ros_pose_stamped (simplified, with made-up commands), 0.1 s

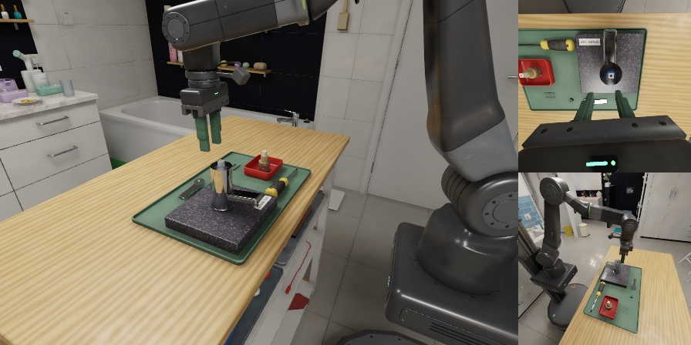R 592 91 184, -5 -1 -100, -8 100 0, 39. Base. Camera 240 570 419, 38 -80 -47, -89 -45 3
pose: {position: {x: 0.5921, y: 0.0906, z: 0.1837}, orientation: {x: 0.039, y: -0.999, z: 0.003, w: 0.025}}
gripper: {position: 0.0386}
base: {forward: 0.0000, left: 0.0000, turn_left: 0.000}

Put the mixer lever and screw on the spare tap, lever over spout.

pose: {position: {x: 0.6256, y: 0.0762, z: 0.1836}, orientation: {x: 0.288, y: -0.956, z: 0.014, w: 0.048}}
